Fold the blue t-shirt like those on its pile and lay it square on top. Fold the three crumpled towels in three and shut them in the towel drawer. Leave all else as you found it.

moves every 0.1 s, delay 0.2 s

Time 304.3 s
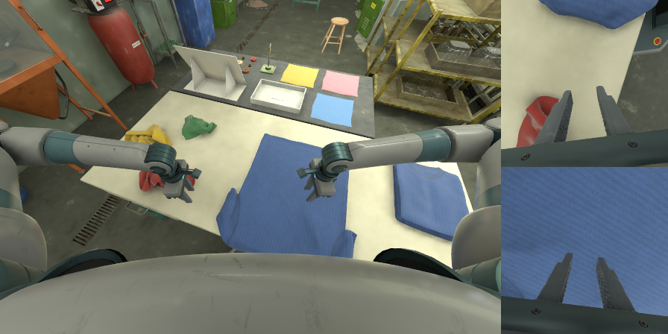C558 R558663314500600500500500600041e637567302 L435663313500600500501500400041e356567302 E500558

R494499510504519501500 L509502494499489499500
R493499512504520501500 L510502494499488499500
R492500514504521501500 L510502494499488499500
R491499517504521502500 L510501494500488500500
R491499518504521502500 L509502493500488500500
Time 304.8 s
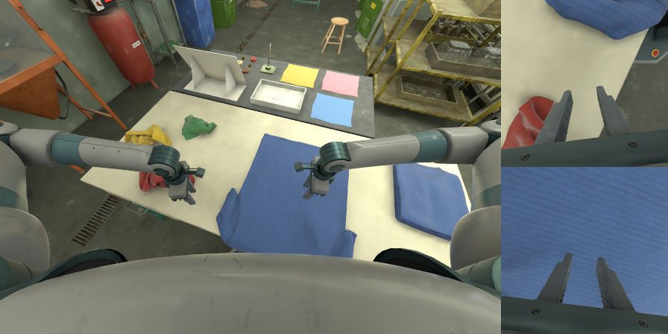C558 R555663317499600505524496597041e636569302 L438664311501600499515499401041e358569303 E500558

R491499520504520502500 L509502493500488500500
R490500521504520501500 L510502493499488499500
R489499524504520501500e487505512 L510501494499488499500
R489499525504521501500e485505513 L510502494499488499500
R488499526504521501503e485506513 L509502494500488500500
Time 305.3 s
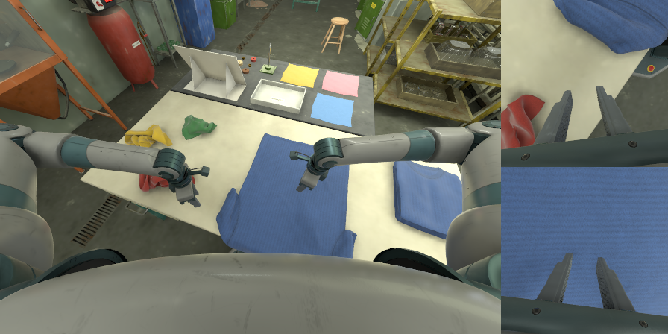C558 R552663325499599510552492585041e633573304 L442665309501600499533498405041e360573305 E500558

R488499527504521501500e484507513 L510502494500488500500
R487500528504520502500e483507513 L510501493500489500500
R487499530504520502500 L510501494499488499500
R487499531504520502500 L510501494499488499503
R487499531504520501500 L509502494499488499500
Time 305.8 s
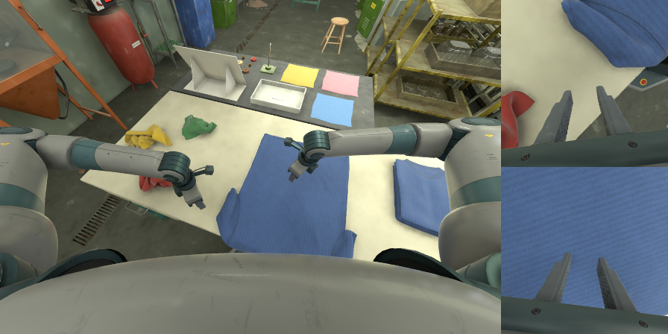C558 R547663337502599515575489565044e626575310 L447666307502600498549498413041e363577306 E500558

R486499532504520501500 L510502493500488500500
R486499532504520501500 L510502494500488500500
R486499533504521501500 L510502494500488499500
R486499533504521502500 L510502494499488499500
R486499534504520502500 L509502494499488499500
